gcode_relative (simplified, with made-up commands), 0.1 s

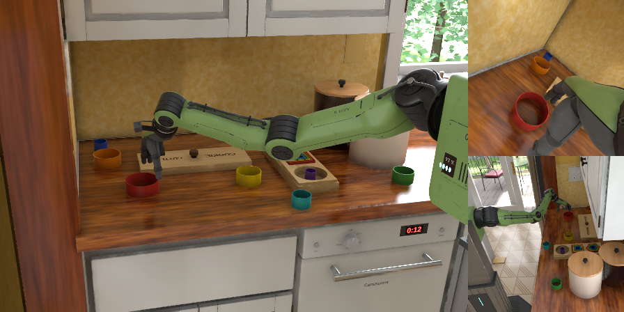R 524 -656 89, 2 -2 -100, 4 -100 2, 91, tips 15 -6 124, 24 100 126, 7 100 125, -10 40 66. Base. Camera 855 687 710, -36 -85 -39, -92 38 2

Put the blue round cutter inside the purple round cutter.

G91 G1 X0.0 Y0.0 Z0.0 A0.0 B0.0 C0.0 S91.1
M100 (base) 16.1 0.0 0.2
